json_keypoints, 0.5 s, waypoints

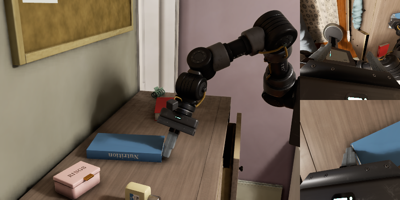R 657 -345 22, 49 -4 -87, 36 -90 24, 0. L 366 69 349, 3 -27 -96, 21 -94 27, 110. Camera 1321 198 458, -70 -64 -31, -67 74 -1
{"right": {"points": [597.4, -340.4, 125.8, 653.1, -335.8, 19.2, 660.2, -353.8, 24.0]}, "left": {"points": [362.5, 102.0, 464.3, 379.7, 8.1, 366.7, 352.4, 130.2, 331.1]}}

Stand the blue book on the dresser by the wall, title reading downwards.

{"right": {"points": [655.4, -373.0, 121.8, 714.4, -375.3, 16.8, 721.1, -393.1, 22.9]}, "left": {"points": [363.4, 101.1, 464.5, 380.6, 7.4, 366.8, 353.2, 129.4, 331.4]}}
